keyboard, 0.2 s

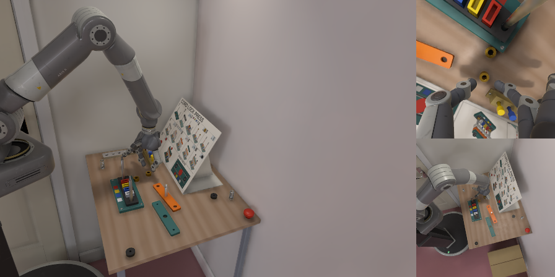R -217 706 1054, -3 100 2, -83 -4 56, 37, tips 0 -32 176, 30 125 157, 0 29 178, -30 122 159. Base. Camera 1543, 4 46 89, 100 -9 0

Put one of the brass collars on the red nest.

> f12 s1 x1
